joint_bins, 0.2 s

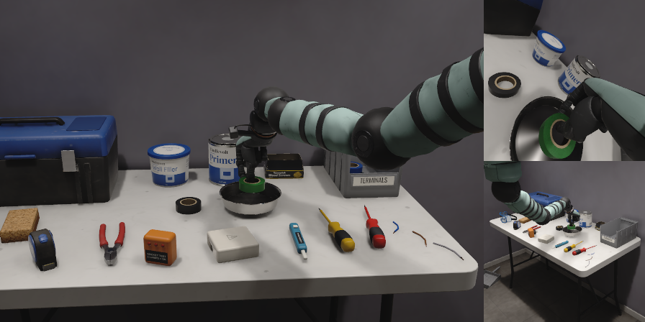R joints -33 48 47 16 -58 -2, 637 380 812, 0 0 -100, 94 33 0, 2, tips 14 33 124, 21 54 125, 5 45 63, -12 43 56, -28 40 51. Torso joints 288. Base. Camera -505 385 1254, 94 1 -33, 1 -100 0

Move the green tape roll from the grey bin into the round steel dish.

128 128 125 127 131 130 0 128 128 128 128 128 128 128 128 128 128 128 128 128 128 128 128 128 128 128
